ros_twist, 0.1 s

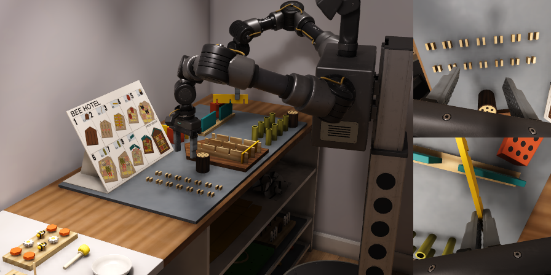R 514 -413 880, 0 -1 -100, 24 -97 1, 5. L 540 241 884, 0 0 -100, 86 -52 0, 68. Base. Camera -46 2056 1681, 25 -90 -36, -96 -27 0

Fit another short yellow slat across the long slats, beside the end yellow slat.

right_twist: {linear: {x: -0.062, y: 0.233, z: -0.010}, angular: {x: 0.00, y: -0.01, z: 0.66}}
right_gripper: {position: 0.000}
left_twist: {linear: {x: 0.000, y: 0.000, z: 0.000}, angular: {x: 0.00, y: 0.00, z: 0.00}}
left_gripper: {position: 0.068}
cmd_vel: {linear: {x: 0.000, y: 0.000}, angular: {z: 0.00}}
